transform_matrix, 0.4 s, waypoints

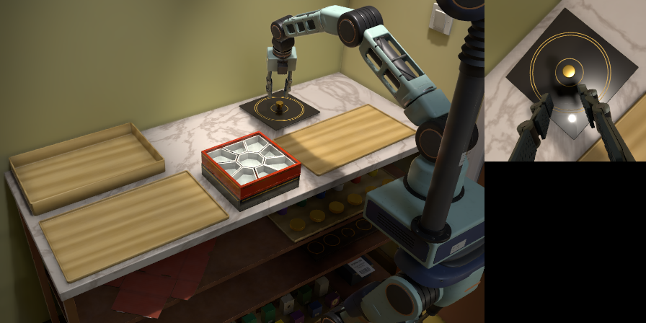R 754 -41 931, 26 -15 -95, -49 -87 0, 44. Base. Camera -617 995 1830, 69 -44 -58, -54 -84 1
matrix: 0.830 -0.494 0.260 0.754 -0.470 -0.870 -0.152 -0.041 0.301 0.004 -0.954 0.931; gripper: 0.044
base: 0.000 0.000 0.000

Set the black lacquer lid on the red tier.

matrix: 0.849 -0.428 0.310 0.786 -0.403 -0.904 -0.144 -0.075 0.342 -0.003 -0.940 0.904
